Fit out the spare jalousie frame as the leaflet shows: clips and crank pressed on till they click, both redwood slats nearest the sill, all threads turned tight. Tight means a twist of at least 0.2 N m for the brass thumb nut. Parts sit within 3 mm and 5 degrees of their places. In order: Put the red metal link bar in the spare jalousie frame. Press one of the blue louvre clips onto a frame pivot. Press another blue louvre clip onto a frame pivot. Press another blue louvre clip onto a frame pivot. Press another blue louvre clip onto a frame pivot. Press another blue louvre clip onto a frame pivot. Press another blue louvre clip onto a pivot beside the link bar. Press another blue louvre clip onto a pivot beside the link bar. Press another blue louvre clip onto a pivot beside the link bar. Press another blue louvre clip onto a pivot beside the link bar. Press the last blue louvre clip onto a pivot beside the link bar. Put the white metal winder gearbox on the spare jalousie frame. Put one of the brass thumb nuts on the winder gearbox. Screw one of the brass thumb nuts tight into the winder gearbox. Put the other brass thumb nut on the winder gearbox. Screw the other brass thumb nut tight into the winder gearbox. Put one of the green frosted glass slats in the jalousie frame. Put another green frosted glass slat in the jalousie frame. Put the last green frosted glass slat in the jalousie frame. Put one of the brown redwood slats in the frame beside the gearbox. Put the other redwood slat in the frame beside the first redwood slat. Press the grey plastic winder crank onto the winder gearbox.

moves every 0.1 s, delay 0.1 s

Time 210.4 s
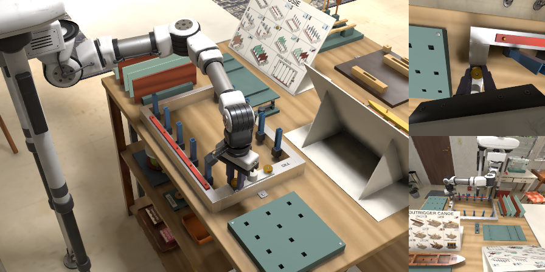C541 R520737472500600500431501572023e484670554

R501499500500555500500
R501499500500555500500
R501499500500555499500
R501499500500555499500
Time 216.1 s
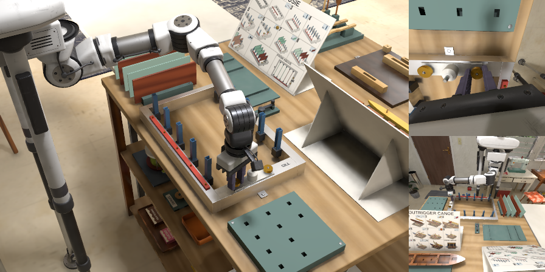C541 R520737472500600500423500436025e484666553

R500500501500554499500
R500500501500554500500
R500500501501555500500
R501500501501555499500
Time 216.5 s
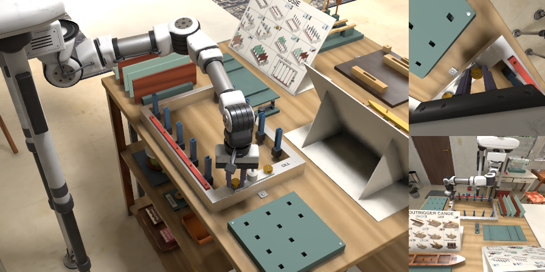C541 R520738472501600499401501510025e484668554

R501500501501555499500
R501500501500555500500
R501500501500555500500
R501500500500555499500
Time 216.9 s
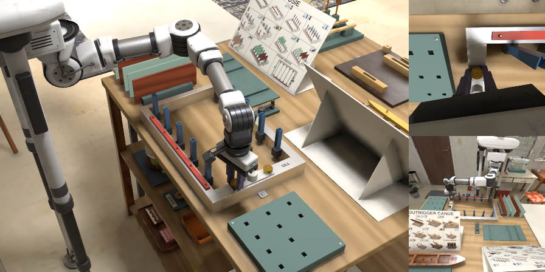C541 R520738472500600499439501579025e484670554

R501500500500555499500
R501500500500555499500
R501500500500555500500
R501500500500555500500
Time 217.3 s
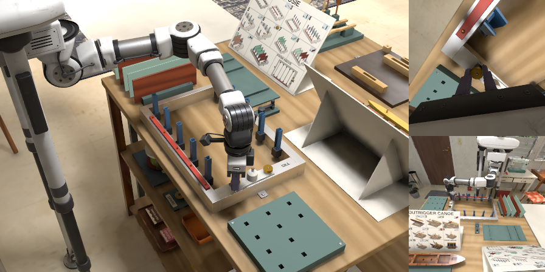C541 R520738472500600499514501599025e484671554

R501500500500555499500
R501500500500551499500
R501500500500533500500
hold
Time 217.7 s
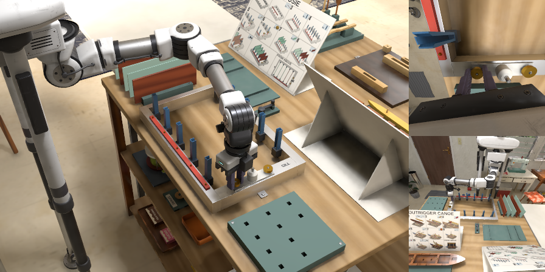C541 R520738472500600499578501563025e484673555

R501500499500502500500
hold
R500500500
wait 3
R501500500500497500510
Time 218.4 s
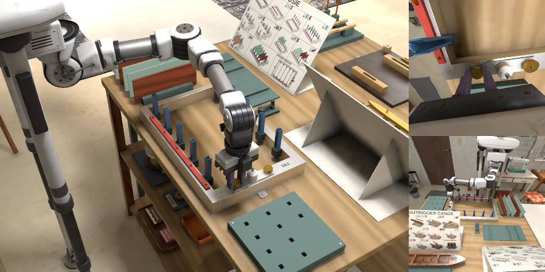C541 R520738472500600499581501559025e484673554

R501500499500491500509
R501500499500472499500
R501500499500454499500
R501500500500445500500
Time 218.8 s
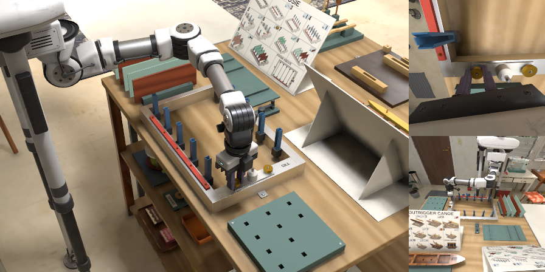C541 R520738472500600499569500572025e484673554

R500500500499443500500
R500500500499443500500
R500500500500443500500
R500500500500443500500
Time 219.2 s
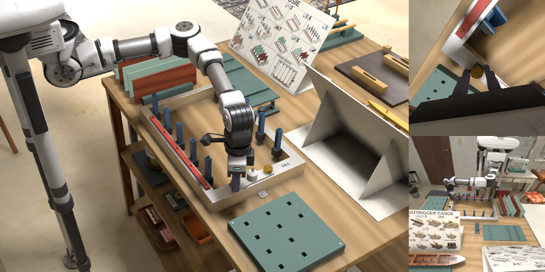C541 R520738472501600499494501600034e484671554

R500500500500444500500
R500500500500444500500
R500500500500443500500
R500500500499443500500
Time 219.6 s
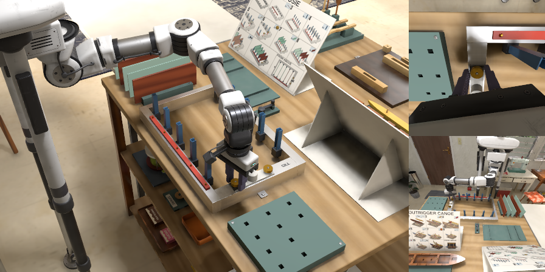C541 R520738472501600500423501564034e484669554

R500500500499443500500
R500500500500443500500
R500500500500444500500
R499500500500444500500
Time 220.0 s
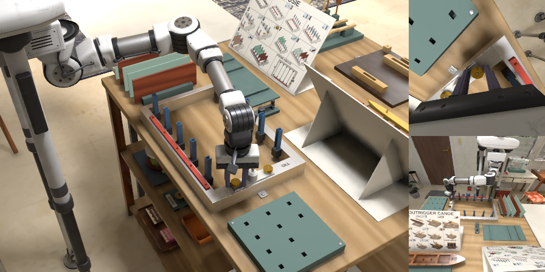C541 R520738472501600500401501486034e484667553

R500500501500443500500
R500500500500443500500
R500500500499443500500
R500500500499444500500
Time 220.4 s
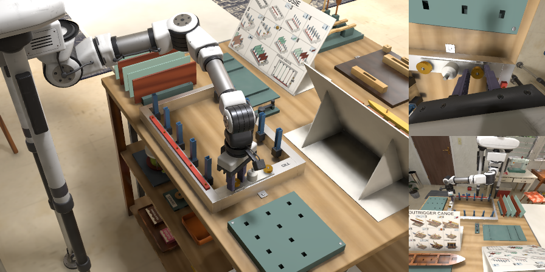C541 R520738472500600501444501417034e483664552

R500500501500444500500
R500500500500443500500
R500500499500443500500
R500500500500443500500
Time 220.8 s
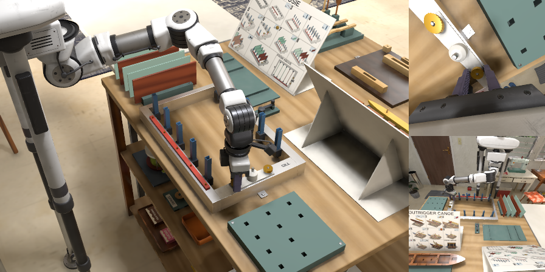C541 R520738472500600500523500403034e483661552

R500499500500446500466
R499500500500457500500
R499500500500470500500
R500500499500485500500
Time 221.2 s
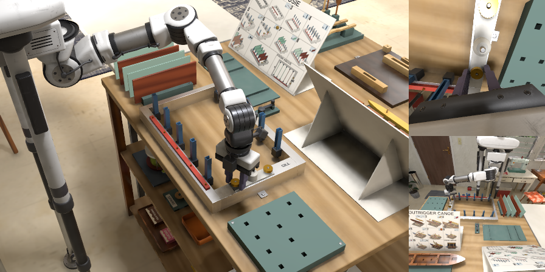C541 R520738472500600500583500444033e482657551

R500500500500495500500
hold
hold
hold
hold
